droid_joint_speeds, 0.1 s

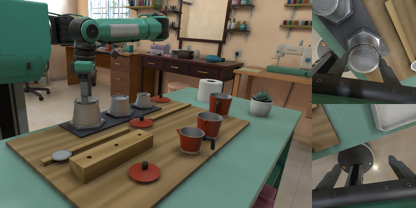R joints 108 52 -80 133 -65 100 -97, 381 -197 266, 1 0 -100, 0 -100 0, 110. L joints 98 48 -97 130 -86 86 -42, 428 169 120, 0 0 -100, 83 -56 0, 71. Torso joints 593. Base. Camera 1099 -144 337, -69 65 -31, 67 74 6

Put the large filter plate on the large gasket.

[0.00, 0.00, 0.00, 0.00, 0.00, 0.00, 0.00, 0.00, -0.02, 0.00, -0.01, -0.01, -0.02, -0.01, -0.02, 0.38, 0.000, 0.000, 0.000, 0.00]
